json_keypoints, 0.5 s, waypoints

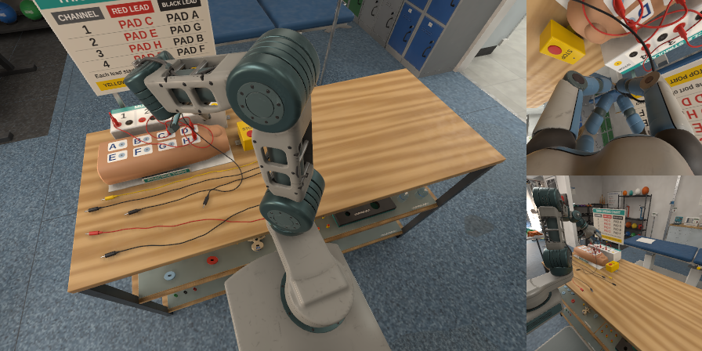R 627 130 1053, 62 -25 -74, 78 16 60, 19, tips 0 -19 156, 18 0 156, 0 19 156, -16 0 155. Base. Head -18 56. Camera 8 141 1526, 53 -17 -83, -31 -95 0
{"arm": {"points": [551.7, 159.3, 1141.6, 611.1, 126.5, 1040.7, 641.9, 133.0, 1064.4], "thumb": [0.0, -19.3, 155.7], "index": [18.4, 0.0, 156.3], "middle": [0.0, 19.1, 156.2], "ring": [-15.5, 0.0, 155.0]}, "base": [0.0, 0.0, 0.000], "head": [-0.316, 0.975]}

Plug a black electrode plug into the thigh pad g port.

{"arm": {"points": [528.2, 252.2, 1125.8, 589.5, 241.6, 1021.6, 614.8, 226.2, 1044.7], "thumb": [0.0, -19.2, 155.8], "index": [16.3, 0.0, 155.5], "middle": [0.0, 17.7, 156.0], "ring": [-15.6, 0.0, 154.9]}, "head": [-0.314, 0.974]}
